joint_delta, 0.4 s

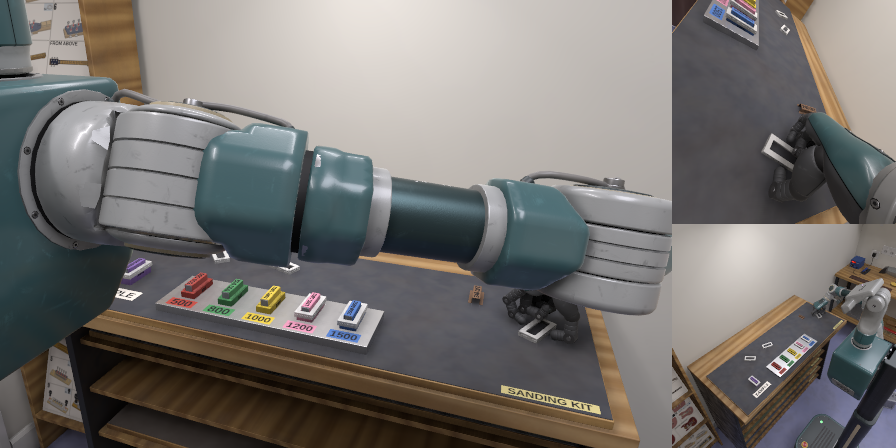R joints 65 70 -81 55 131 -69 -91, 511 -489 11, 1 0 -100, 48 88 1, 26, tips 16 18 107, 16 75 107, 7 43 74, -10 40 66, -21 39 60. Torso joints 711. Base. Camera -244 -396 456, 89 29 -36, 32 -95 1

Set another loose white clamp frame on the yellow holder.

R500499500499500500499493t501505500i501494500m500500500r500500500l500500499 B500500500
